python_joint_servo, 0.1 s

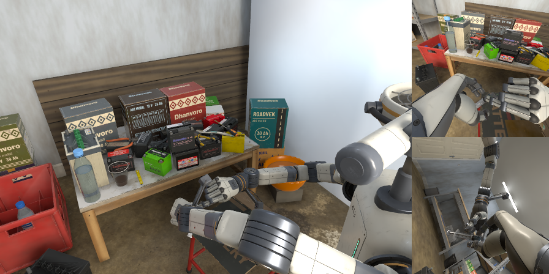R joints 21 52 -29 105 -24 26 47, 505 -99 471, 78 52 -34, -12 66 74, 4, tips 16 33 124, 16 60 126, 7 44 67, -10 42 60, -21 40 54. L joints 123 8 -147 82 23 20 161, 516 -76 461, -28 -58 -76, -94 33 8, 36, tips 14 -21 124, 24 -72 125, 6 -72 125, -10 -40 66, -22 -39 60. Torso joints 9. Camera 300 516 1107, 25 -83 -51, -96 -27 -3
right.servo_j([0.368, 0.901, -0.509, 1.825, -0.420, 0.458, 0.816])
right.gripper.move(0.004)
right.move_thumb(0.016, 0.033, 0.124)
right.move_index(0.016, 0.060, 0.126)
right.move_middle(0.007, 0.044, 0.067)
right.move_ring(-0.010, 0.042, 0.060)
right.move_little(-0.021, 0.040, 0.054)
left.servo_j([2.153, 0.148, -2.558, 1.425, 0.405, 0.348, 2.805])
left.gripper.move(0.036)
left.move_thumb(0.014, -0.021, 0.124)
left.move_index(0.024, -0.072, 0.125)
left.move_middle(0.006, -0.072, 0.125)
left.move_ring(-0.010, -0.040, 0.066)
left.move_little(-0.022, -0.039, 0.060)
torso.move(0.009)

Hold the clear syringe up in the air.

right.servo_j([0.369, 0.901, -0.509, 1.824, -0.420, 0.458, 0.816])
right.gripper.move(0.000)
right.move_thumb(0.017, 0.037, 0.123)
right.move_index(0.016, 0.056, 0.125)
right.move_middle(0.006, 0.044, 0.067)
right.move_ring(-0.010, 0.042, 0.059)
left.gripper.move(0.031)
left.move_thumb(0.015, -0.026, 0.124)
left.move_index(0.024, -0.069, 0.125)
left.move_middle(0.006, -0.068, 0.125)
left.move_little(-0.021, -0.039, 0.060)
